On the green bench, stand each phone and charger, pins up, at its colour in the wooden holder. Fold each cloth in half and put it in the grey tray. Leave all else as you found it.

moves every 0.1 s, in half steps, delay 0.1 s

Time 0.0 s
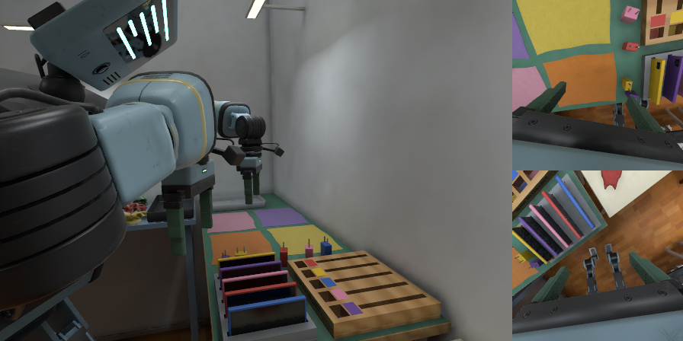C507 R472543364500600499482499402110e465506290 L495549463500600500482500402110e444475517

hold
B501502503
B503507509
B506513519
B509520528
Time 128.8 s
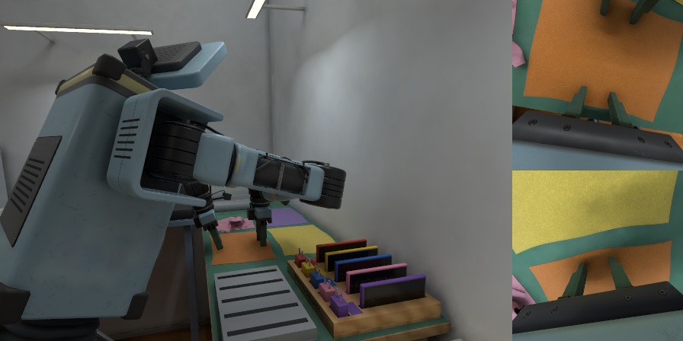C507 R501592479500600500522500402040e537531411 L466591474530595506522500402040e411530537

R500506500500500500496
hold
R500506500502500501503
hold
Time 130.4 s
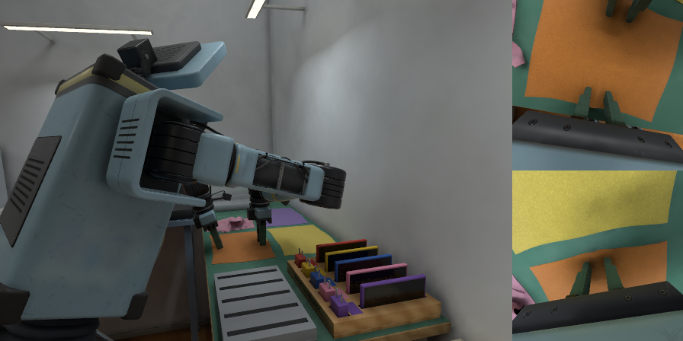C507 R502592479500600500522500402024e537531411 L466591474530595507522500402024e412530537

R499506502502500501494 L500504500500500500495
hold
hold
R500506500500500500495 L499504502499500502495
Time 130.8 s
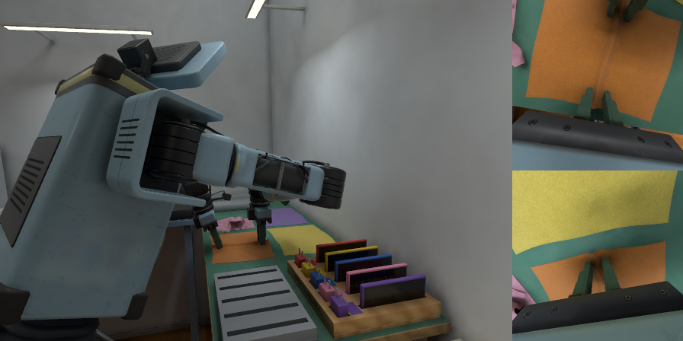C507 R502592479500600500522500402019e537531411 L466591474531595507522500402019e412530537

hold
hold
L499504502500500500500
R499506502500500500495 L499504502500500500495
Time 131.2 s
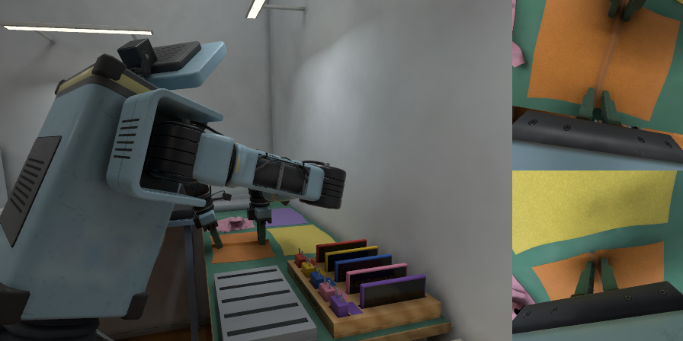C507 R502592479500600500521500402014e537531411 L466591474530595507522500402014e412530537

hold
hold
hold
R499506502501500503497 L500504500500500500497
hold
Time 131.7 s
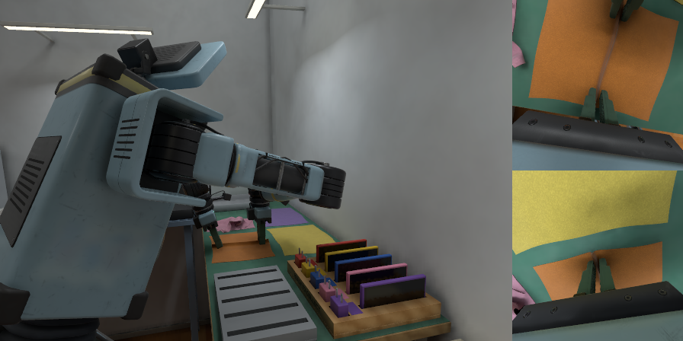C507 R502592479501600500521500402009e537531412 L466591474531595507521500402009e411530537

R500506500500500500505 L500504500499500502505
hold
R500506500500500500497 L500504500500500500497
L500504500500500500497
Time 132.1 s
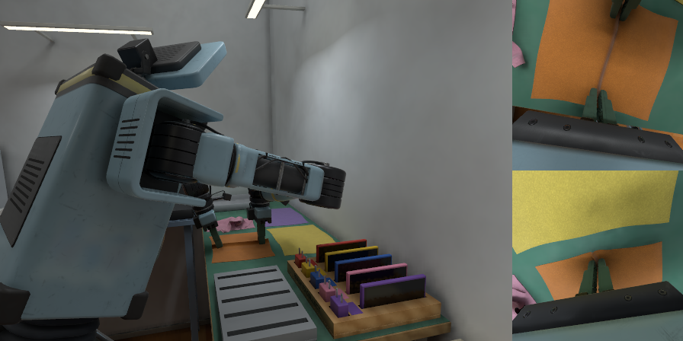C507 R501592479500600500522500402005e537531412 L466591474530595507521500402006e411530537

hold
hold
L500504500500500500497
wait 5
R501498498 L500498500
R501490498 L500488500
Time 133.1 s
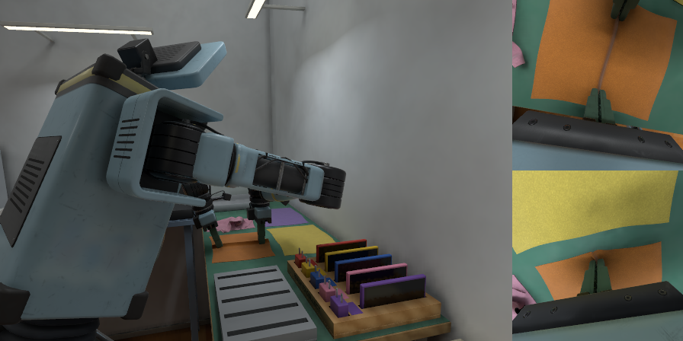C507 R501592479500600500521500402002e537531411 L466591474531595507521500402002e411530537

R500476500 L502476501
R500466500 L500466500
R500458500 L500458500e507472505
R500454500 L500454500e507468505
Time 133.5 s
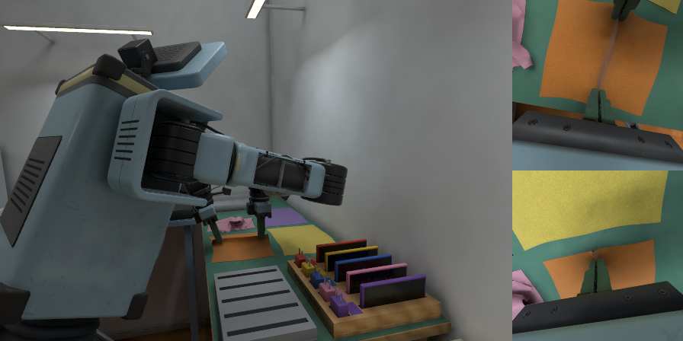C507 R501586479500600500521500402002e538529411 L466585474531595507521500402002e412528537

R502452501 L502452501e507468505
R502452501 L502452501e505470504
R504452502 L504452502e505470502
R505450502 L505450504
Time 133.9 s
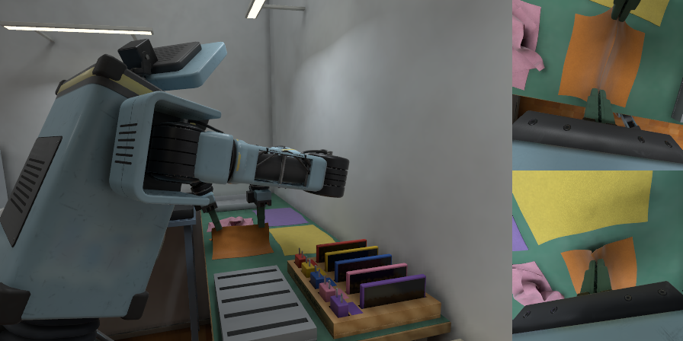C507 R502576479500600500521500402002e539524412 L466575474531595507521500402002e413521538

R508450506 L508450506
R512448507 L512448507
R516446509 L516446509
R517448510 L519448511
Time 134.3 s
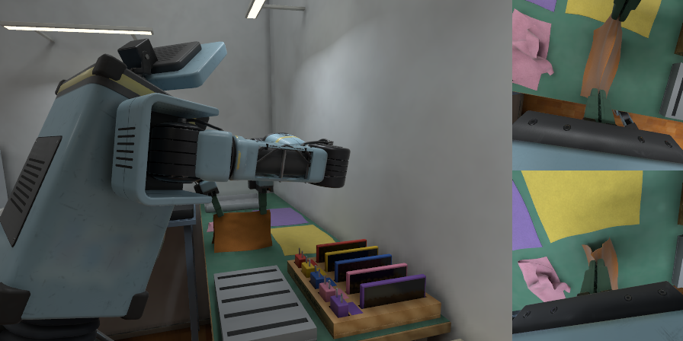C507 R504565481500600500522500402002e539519413 L468564475531595507521500402002e414514539

R519450511 L520452509
R517456510 L518456508
R516464509 L516462509
R513472506 L512470507
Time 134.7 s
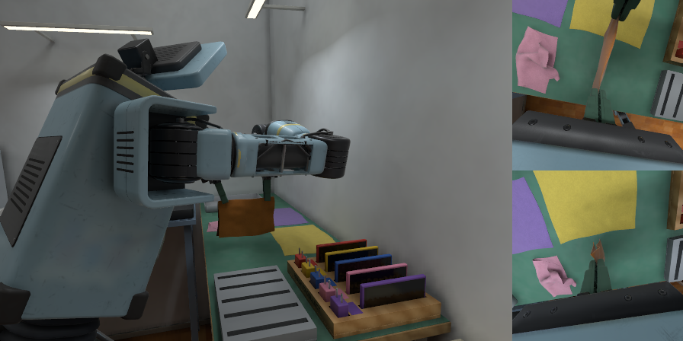C507 R508555483500600500521500402002e540513414 L472553477531595507521500402002e415508539

R508478506 L510480507e500480500
R505486504 L505488502
R504494502 L504494502
hold
